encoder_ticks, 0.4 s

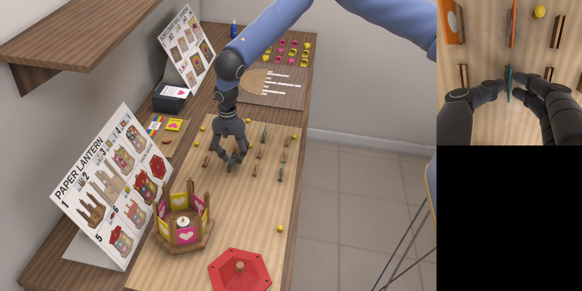R joints 105 35 -122 102 -66 11 -25, 746 -216 855, -9 0 -100, -100 0 9, 12, tips 0 -18 176, 15 16 178, -15 16 178. Torso joints 686. Base. Camera 550 764 1742, 18 -75 -64, -97 -25 1
3239,2444,657,3206,1292,2176,1762,12,0,-18,176,15,16,178,-15,16,178,686,0,0,2048

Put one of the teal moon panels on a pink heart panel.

3239,2444,657,3206,1292,2176,1762,3,0,-14,176,15,11,178,-15,12,178,686,0,0,2048
